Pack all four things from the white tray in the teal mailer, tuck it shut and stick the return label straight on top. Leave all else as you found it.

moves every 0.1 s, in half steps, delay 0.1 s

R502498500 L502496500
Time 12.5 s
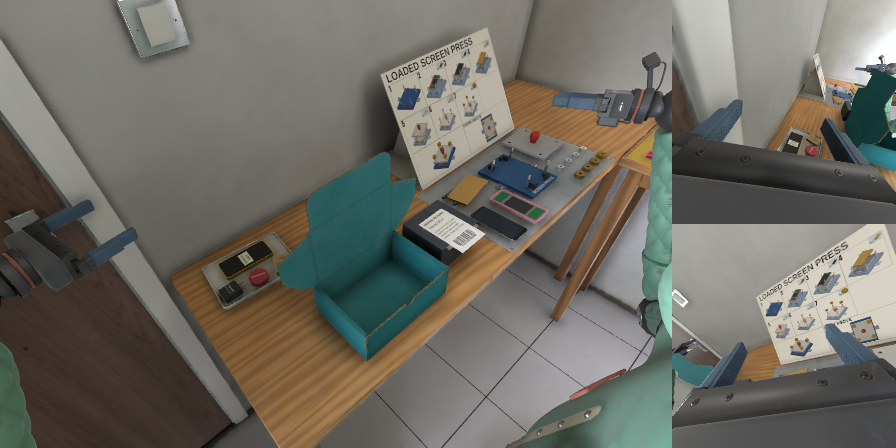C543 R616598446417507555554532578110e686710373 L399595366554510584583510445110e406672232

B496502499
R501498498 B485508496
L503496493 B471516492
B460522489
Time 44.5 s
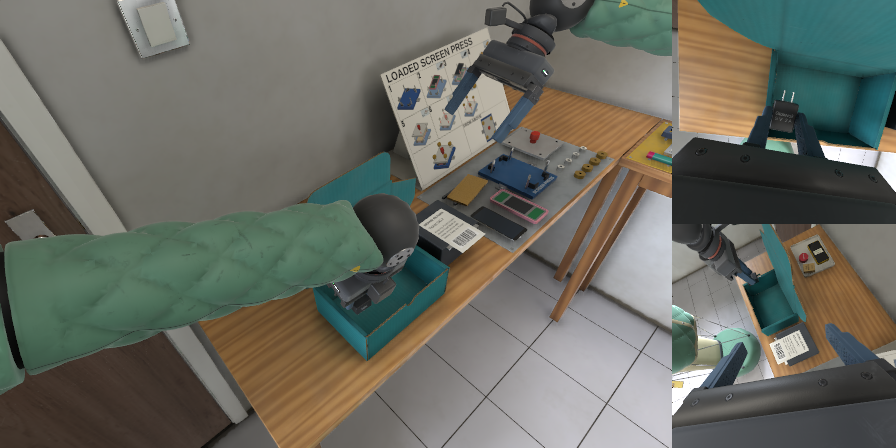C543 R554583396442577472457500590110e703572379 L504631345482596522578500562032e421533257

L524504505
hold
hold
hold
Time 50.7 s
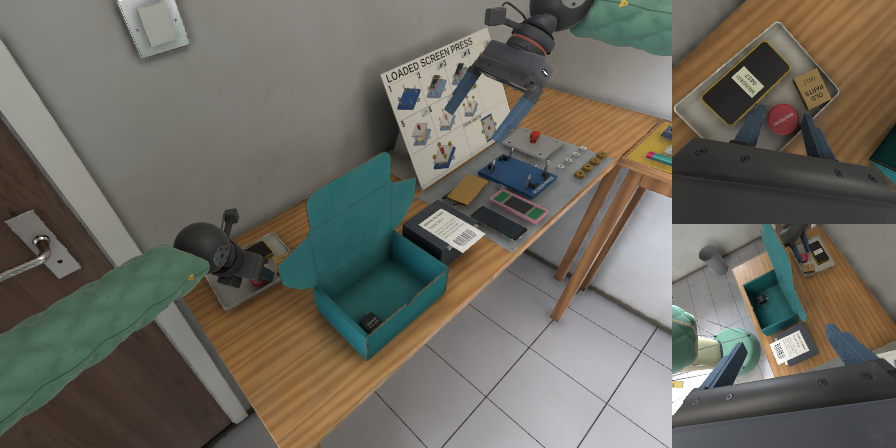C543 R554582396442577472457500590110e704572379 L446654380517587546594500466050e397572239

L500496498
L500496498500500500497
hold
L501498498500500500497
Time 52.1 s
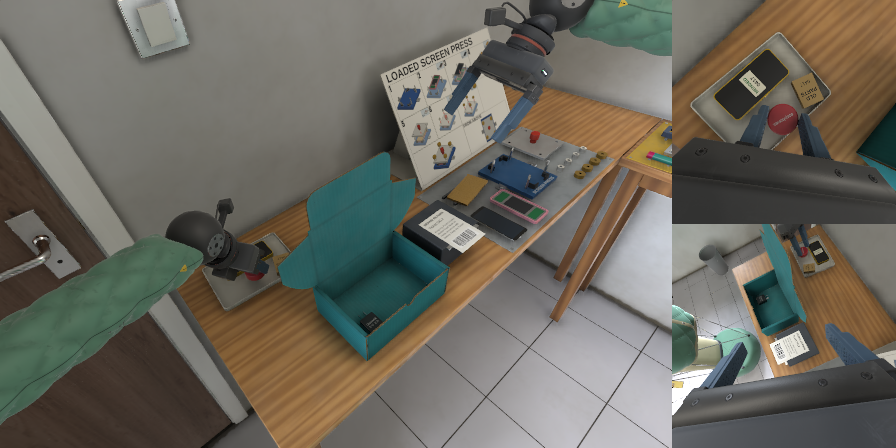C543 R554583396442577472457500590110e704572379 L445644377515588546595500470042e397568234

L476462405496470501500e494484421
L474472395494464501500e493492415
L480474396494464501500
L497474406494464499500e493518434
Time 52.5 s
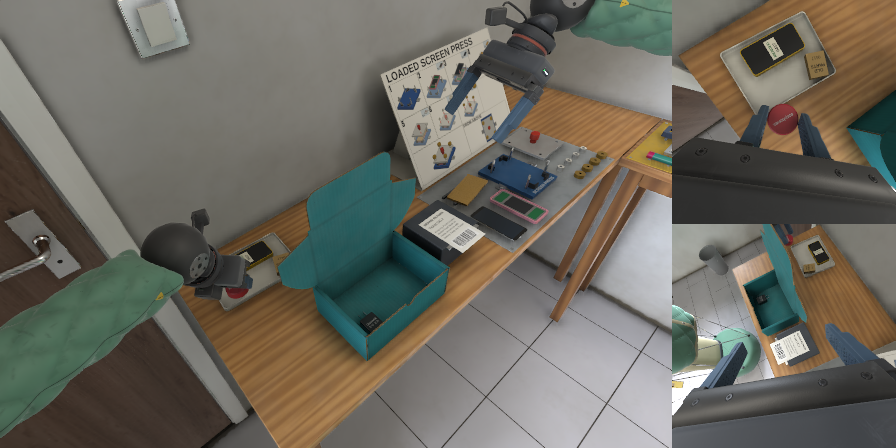C543 R554582395442577472457500590110e704572378 L441636354502589545600500496042e395566215

L513472415496464499500e495522450
L537470428496462501500
L556466442496464501500
L577464453498462500500
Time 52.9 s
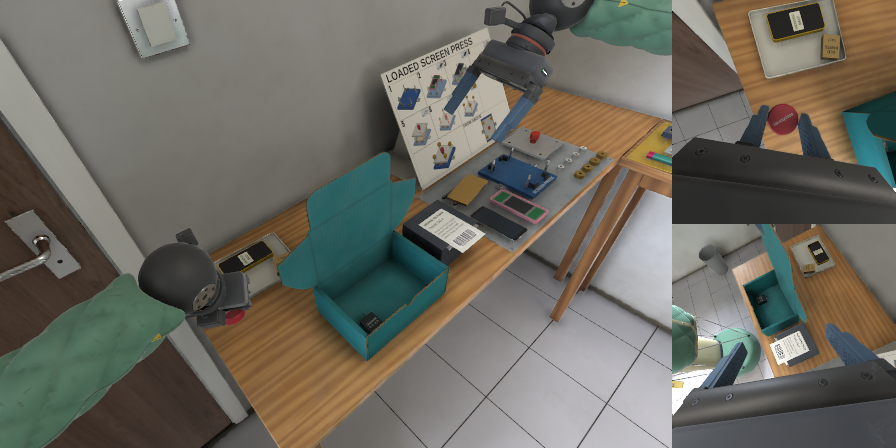C543 R553582396442577472457500590110e703572379 L447631341492590542598500520042e395566206

L592464464498462500500e518444549
L596470480500464500500e527430574
L595478494500464500500e532426593
L590488514500464502500e539428614
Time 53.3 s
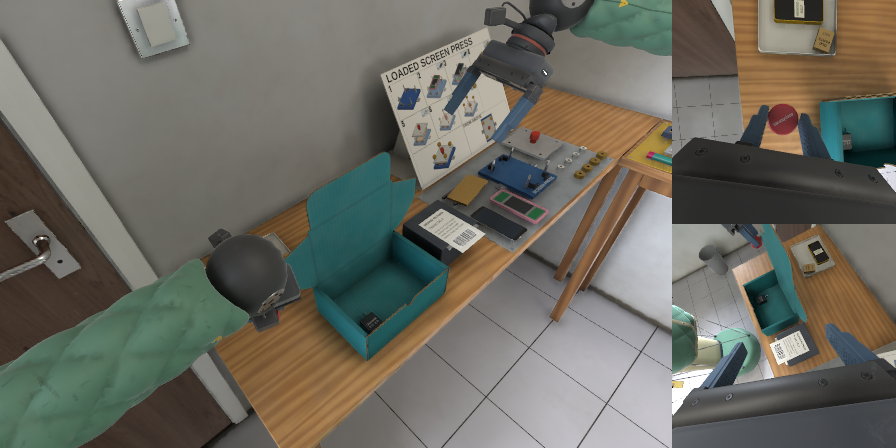C543 R554582396442577472457500590110e703572379 L468625337479590538588500548042e400553217

L587498531502462501500e548432635
L581508549502462501500e557442649
L576516562505464503500e565452655
L574520569505466503500e573462655
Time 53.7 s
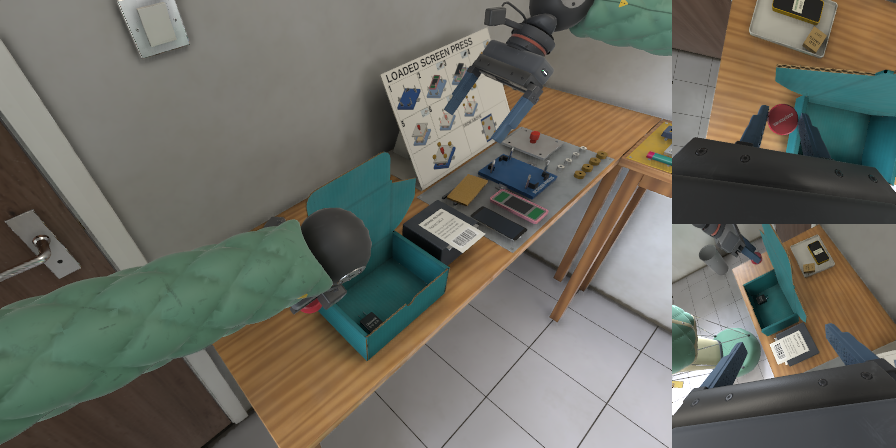C543 R554583396442577472457500590110e703572379 L485628348467589533572501570042e412540246

L569518568505468503500e575474645
L553514553504474501500e563488613
L537510537502480501500
L518504516
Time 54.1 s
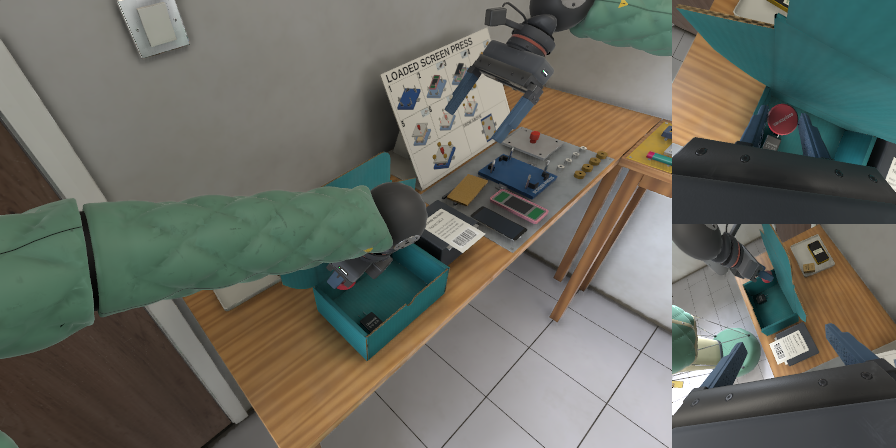C543 R554583396442577472457500590110e703572379 L495631358461588528559500581042e425535269

L505498503502498500500
hold
hold
L500514498
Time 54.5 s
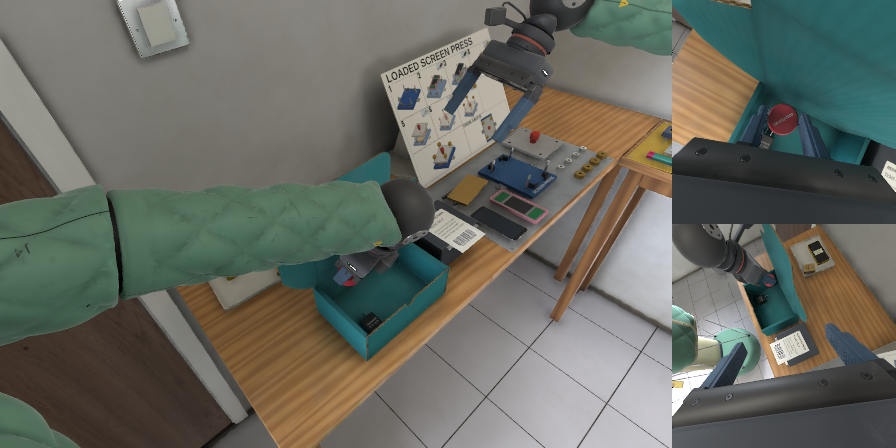C543 R554582396442577472457500590110e703572379 L496631359461588528558500581042e426535270

L500530498
L498550499
L497560497e502532534
L499566496
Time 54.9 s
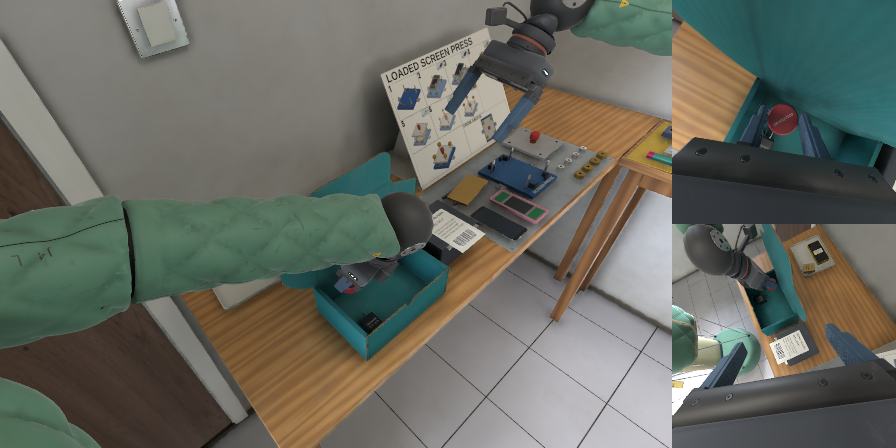C543 R554583396442577472457500590110e703572379 L495642359461588528558500581042e425540274

L499562496
L499548496
L499536496
L501524498
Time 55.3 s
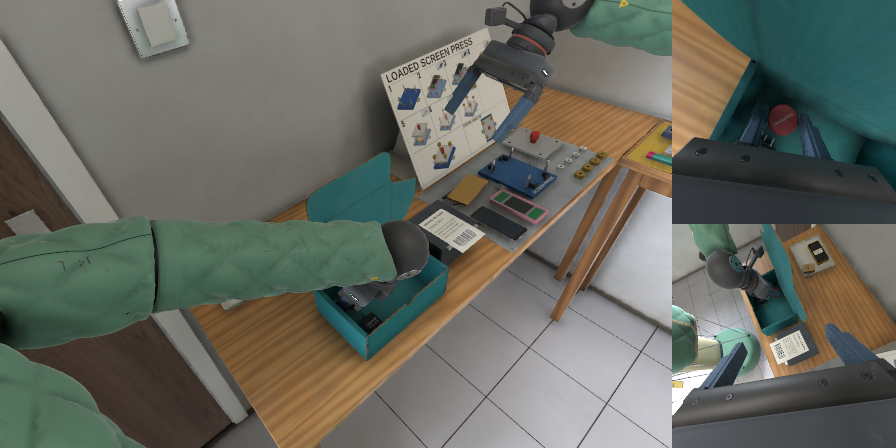C543 R554583396442577472457500590110e703572379 L495652359461588528558500581042e425545279

L501518498500500500509e506512519
hold
L500502498
hold
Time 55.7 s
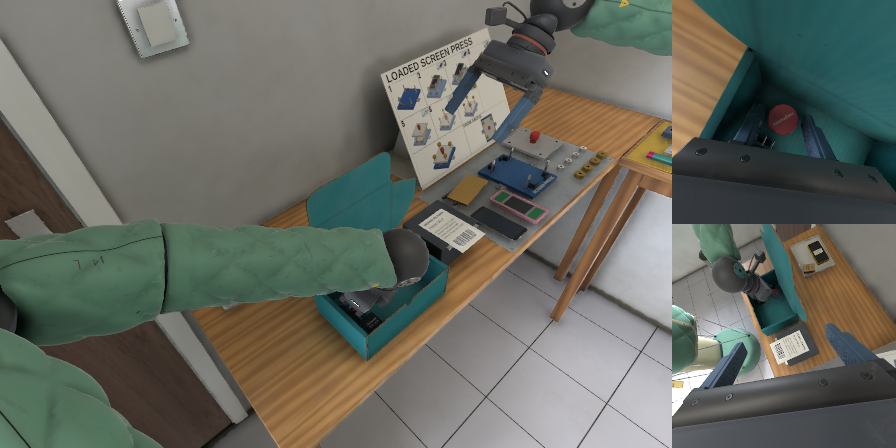C543 R554582396442577472457500590110e703572379 L495655359461588528558500581051e425546281

hold
hold
hold
L499476496
L499452496
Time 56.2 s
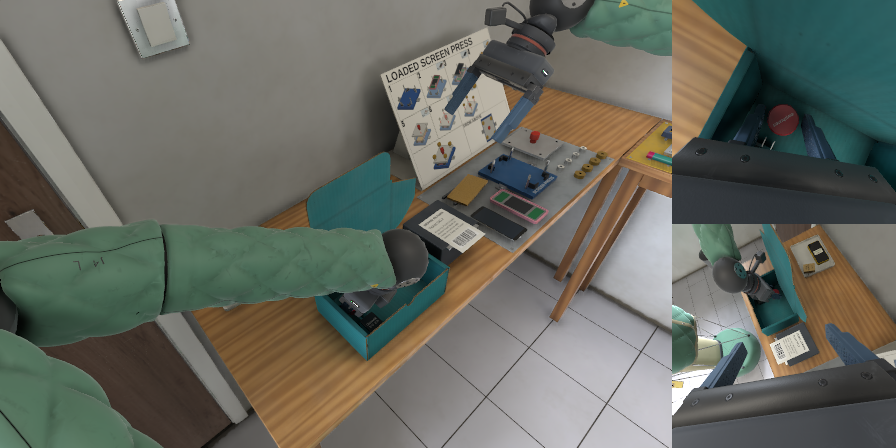C543 R554582396442577472457500590110e703572379 L495654359461588528558500581051e425546280

L500420498e502468475
L497404495500502500500e501460461
L475412479500512500500e478472433
L452432460498524499500e451496405
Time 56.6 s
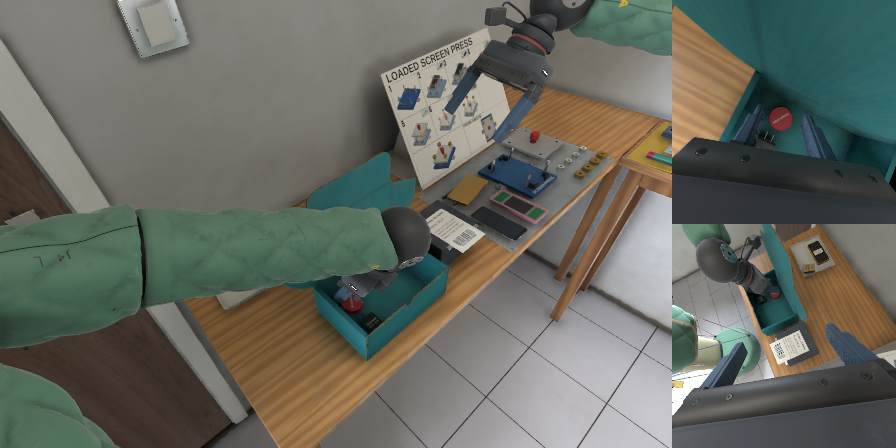C543 R554583396442577472457500590110e703572379 L495638358461587529560500580051e423538269

L434452447497532497500e434516384
L430468444497536497500e433532378
L427476443498536499500e434542376
L429476443496536499500e440550374
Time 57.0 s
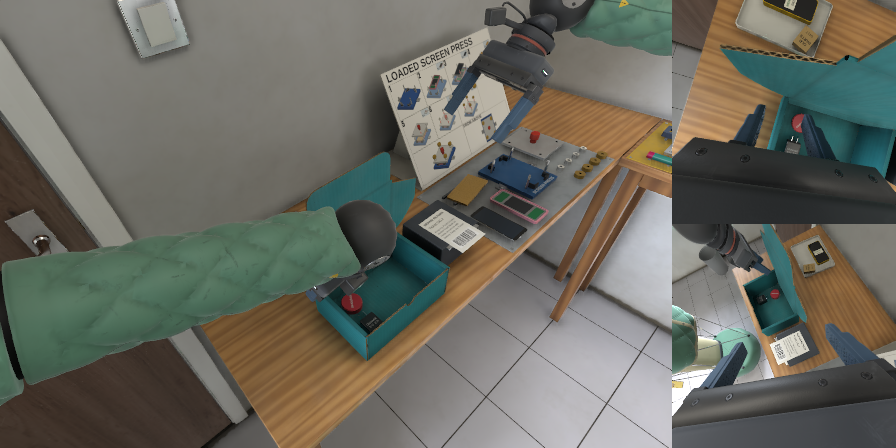C543 R553582396442577472457500590110e703572379 L479629347472589536579500561051e409542242

L432476446496536499500e449554376
L433478450498538499503e458560380
L436482462498536499500e463560396
L436488472498536499514e471560412
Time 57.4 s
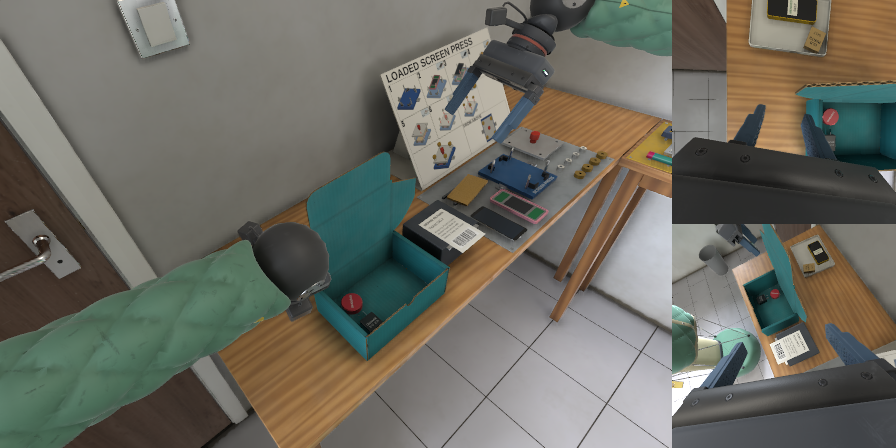C543 R554582396442577472457500590110e704572379 L467625338482590540591500541054e400554215

L440494487498538499500e480554433
L442500499498538499511e484548450
L447504512500538500500e488540474
L449506520500536502511
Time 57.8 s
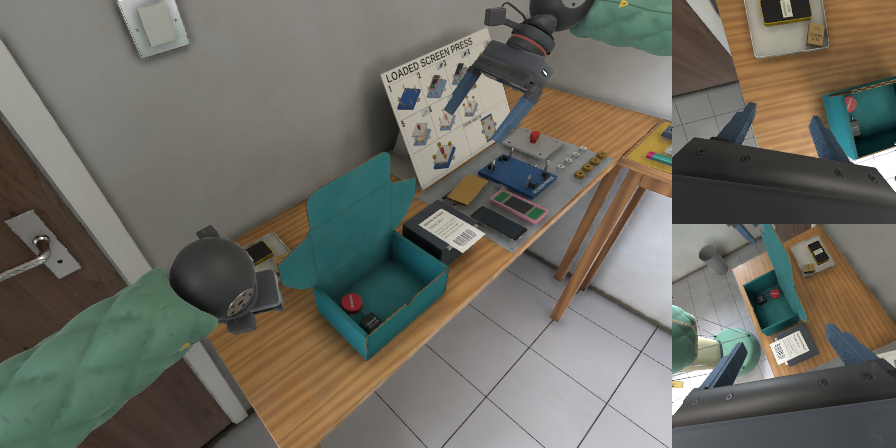C543 R554582396442577472457500590110e703572379 L454624336494591542599500515076e396564202

L450510524500536502500
L453510525500538500511
L455510529500538500500
L460510532500538502506
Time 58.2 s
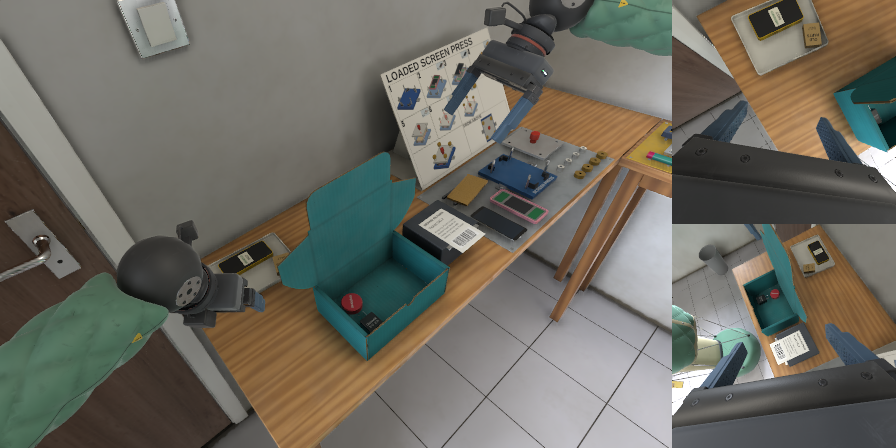C543 R554583396442577472457500590110e703572379 L444627341505591542599500488098e394570201

L472514539499538502500e498500544
L485514549497536505500
L496516561497536505500
L505520567496536507500
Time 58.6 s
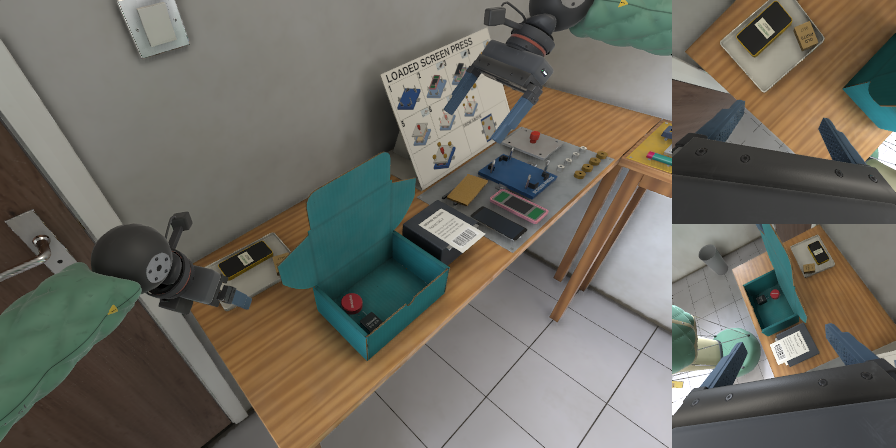C543 R553582396442577472457500590110e703572379 L438630351514592538593502462104e394570211

L513524573496536507500
L520522576496536509500e514488612
L520522576496536509500e518490613
L520520576496536509500
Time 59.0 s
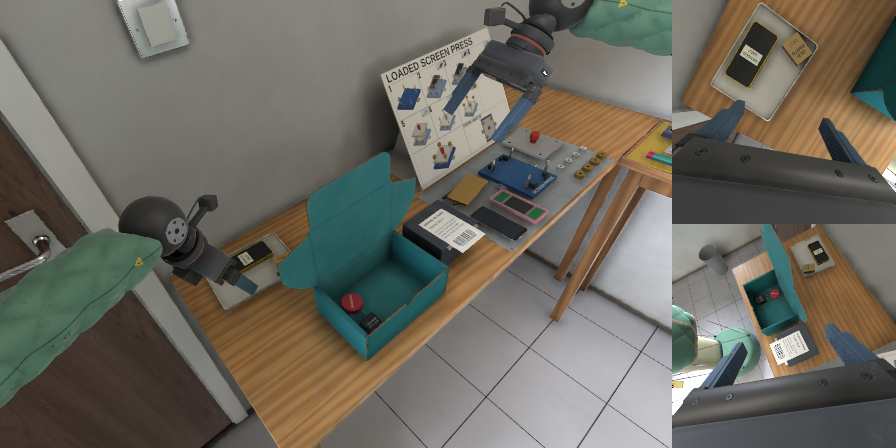C543 R553583396442577472457500590110e703572379 L441636366518594530579504439104e396568231

L520522576496534507500
L516522570496532507500
L512528551497524505500
L506532527499514502500
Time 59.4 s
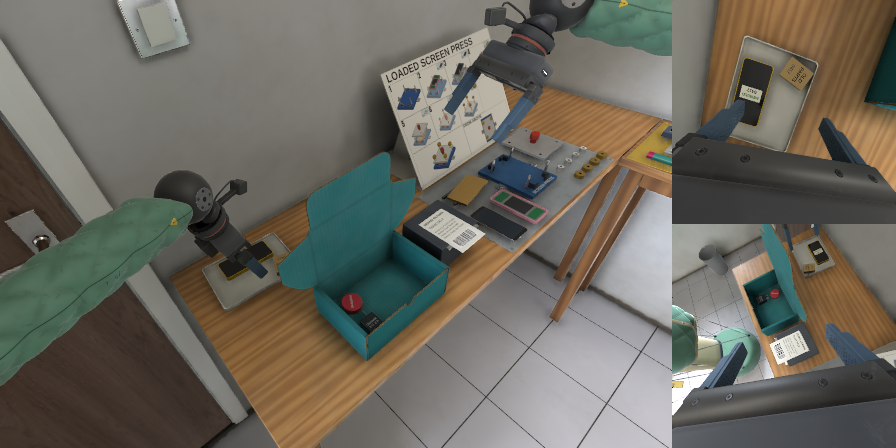C543 R554583396442577472457500590110e703572379 L445642383519596521561505421104e400569250

L502520508
hold
hold
hold
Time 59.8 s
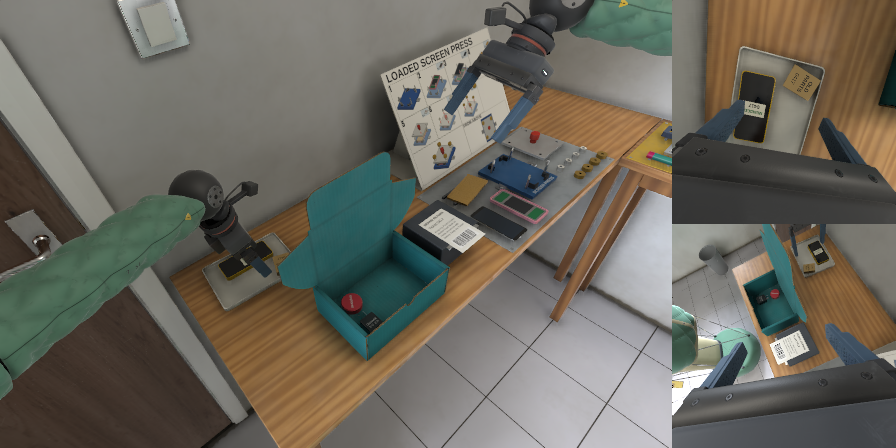C543 R554582396442577472457500590110e704572378 L445645384520596520559505419104e400571252

L500516498e504506518
L501534498500498502500
L501542498
L501536498
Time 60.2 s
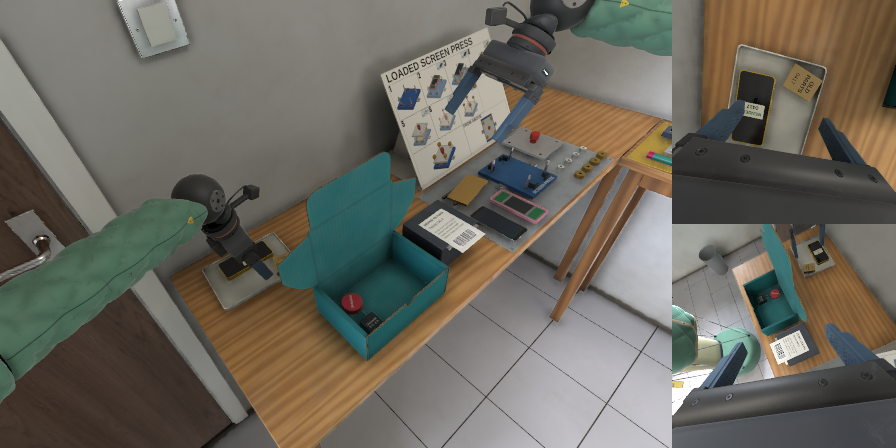C543 R554583396442577472457500590110e704572378 L446650384519596521559506420104e401572253

L500528498
L501520496500500500494
L501510494
L503502493500500500487
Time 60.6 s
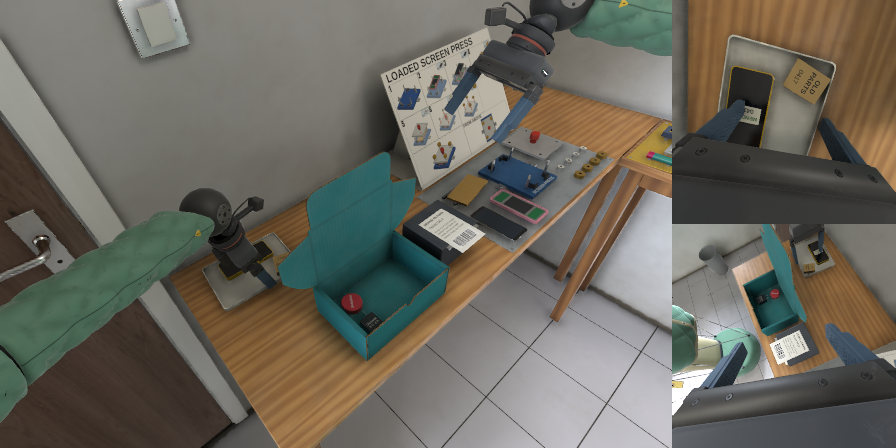C543 R554583396442577472457500590110e704572378 L446655384519596521559506420104e400574254

L504498491
L504498491
hold
L501496496
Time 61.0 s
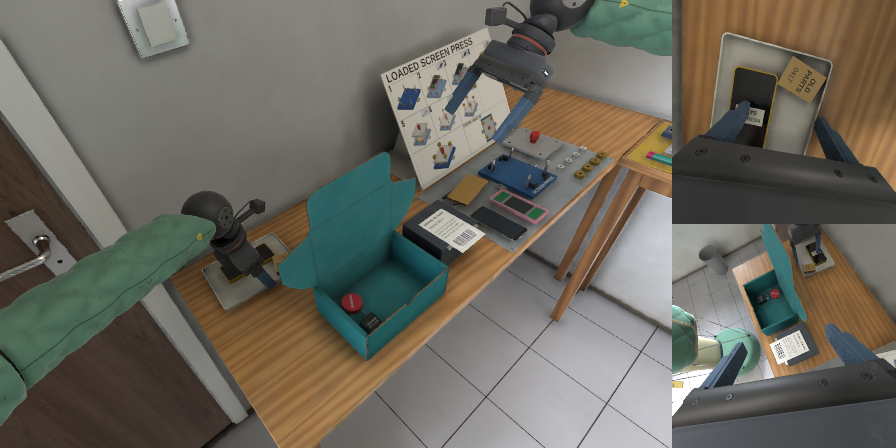C543 R554583396442577472457500590110e704572379 L447655383518596521559506420091e400574253

L501484498
L500470498500500498496
L493464506
L484468512498500499484
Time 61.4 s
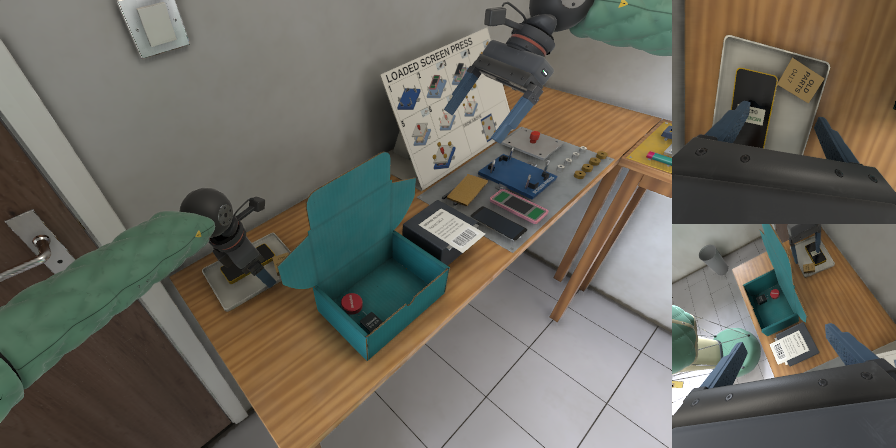C543 R554583396442577472457500590110e704572378 L446652383519596521559505420090e400573253

L474480522495500497500e512500532
L466492530495500497491
L465496533495500497500
L469498528497500497500
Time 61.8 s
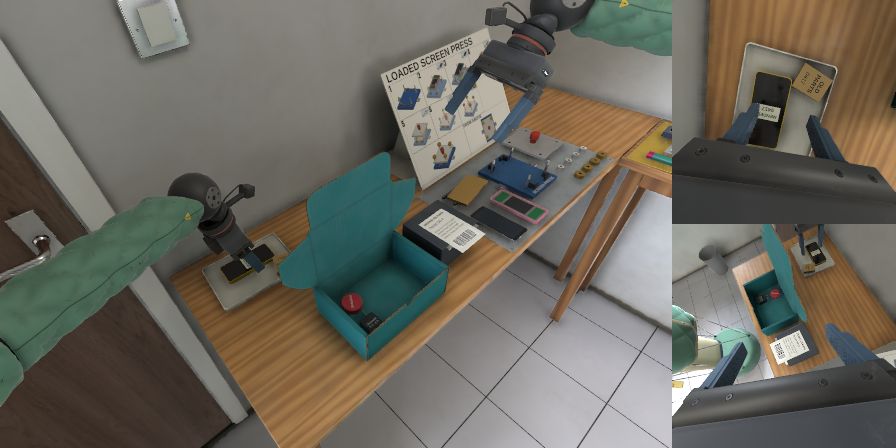C543 R554583396442577472457500590110e703572379 L441649389521596518560502420066e402573258

L481496517
hold
hold
hold
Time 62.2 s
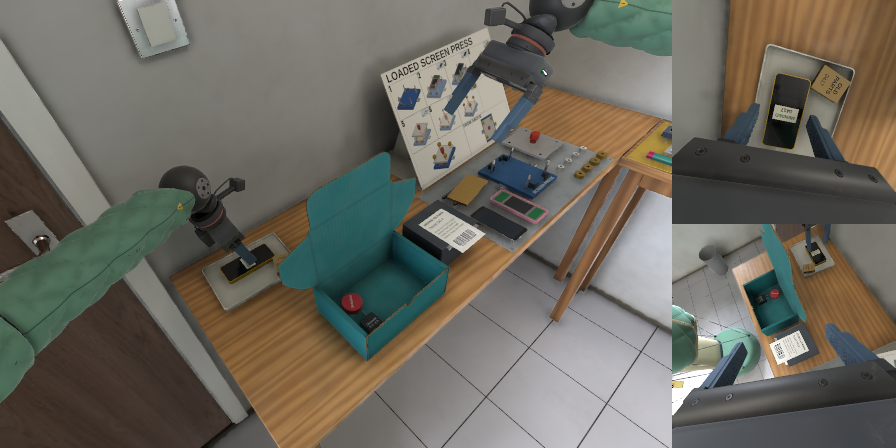C543 R554582396442577472457500590110e704572378 L438649392522596517560500420066e402574259

L501508496500500500503
L503520493500500500504
L503526493
L501522494
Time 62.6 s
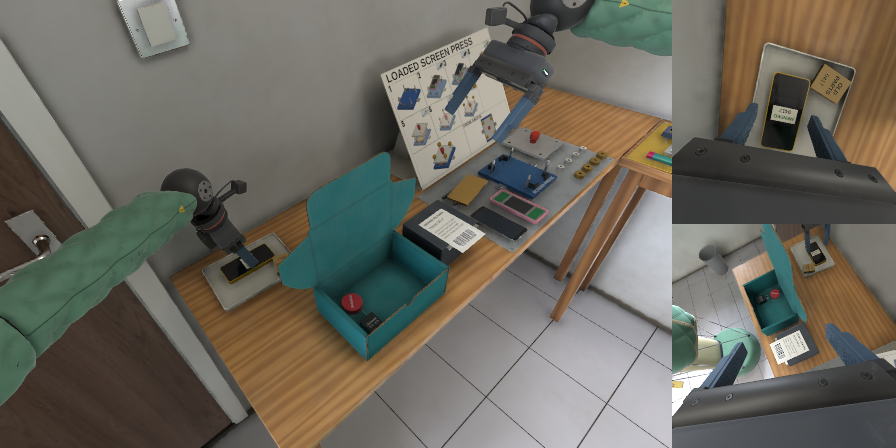C543 R554583396442577472457500590110e704572378 L438652391522596517560500420070e402575259

L499518496
L500516498
L500510498
hold
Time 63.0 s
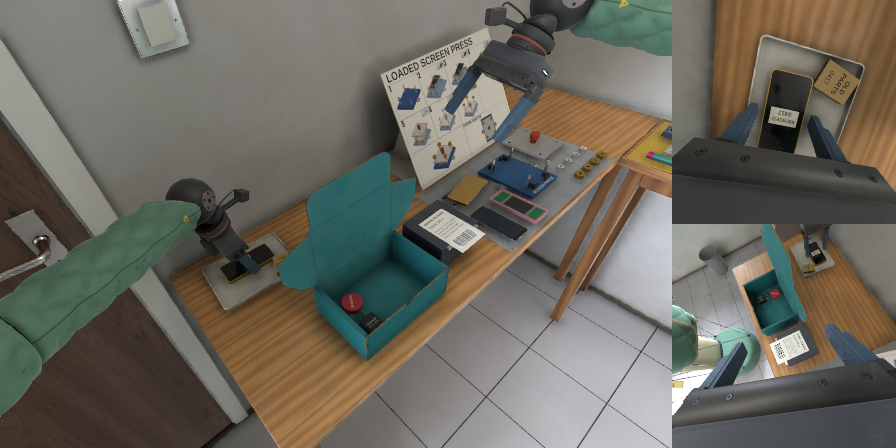C543 R554582396442577472457500590110e704572378 L438656391522596517560500420070e402577260

hold
L500496498500500500497
hold
hold
L499498496500500500497
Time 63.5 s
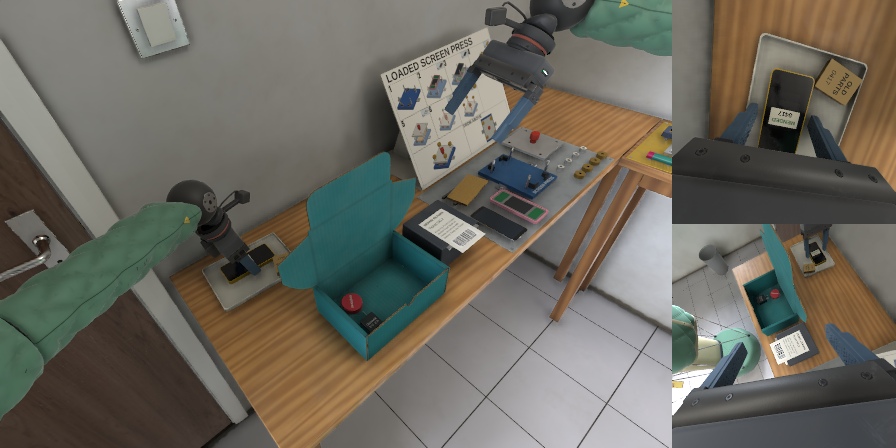C543 R554582396442577472457500590110e704572378 L438656391522596517560500420067e402577260

hold
L500498498500500500497
hold
L501496498500500500497
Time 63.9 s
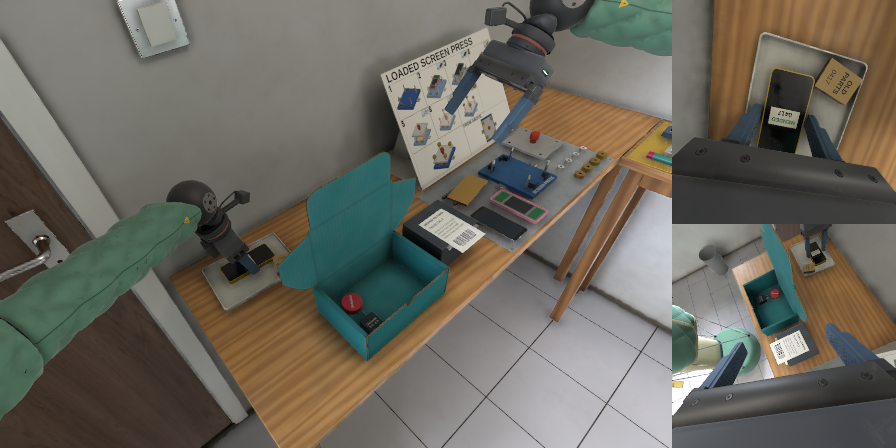C543 R554582396442577472457500590110e704572378 L438656391522596516560500420061e402577260

hold
L499496496500500500497
hold
L500498498500500500497
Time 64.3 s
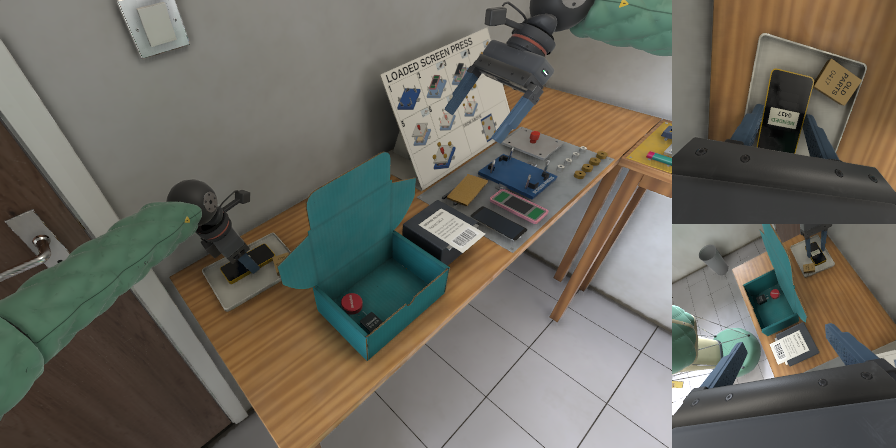C543 R554582396442577472457500590110e704572378 L438656391522596516560500420056e402577260

hold
hold
L500498498500500500497
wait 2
L500478498e507492511
L499456494
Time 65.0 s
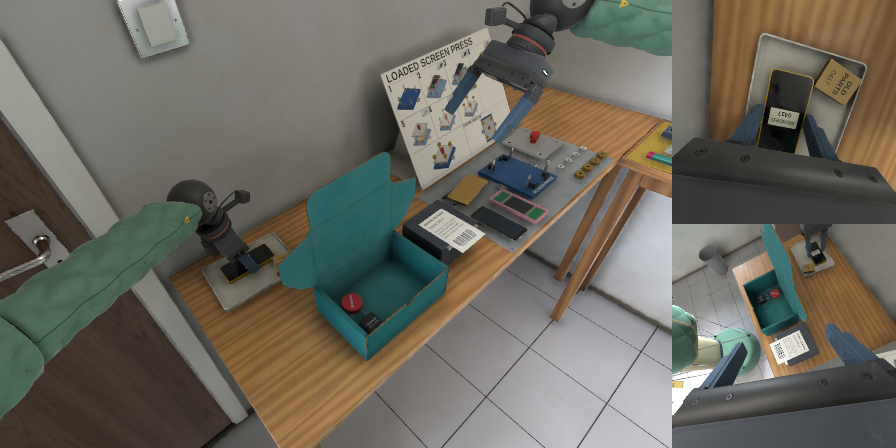C543 R554583396442577472457500590110e704572378 L438654391522596516560500420055e402576260

L501438479502494500500
L503438458503488497500
L504456427505480497500
L504474401507472494500e473492403
